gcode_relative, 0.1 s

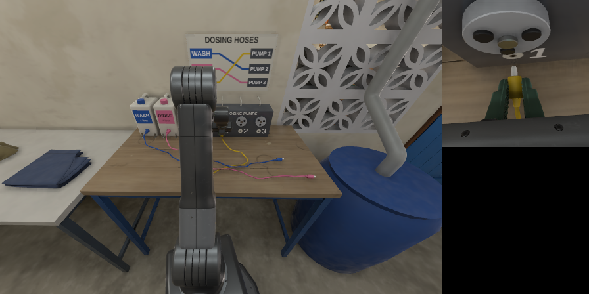R 671 -231 58, 53 -15 -83, -27 -96 0, 16. Base. Camera -84 -23 553, 77 -20 -61, -26 -97 0

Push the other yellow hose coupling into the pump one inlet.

G91 G1 X4.9 Y-1.7 Z-0.4 A0.1 B0.2 C0.0 S0.3
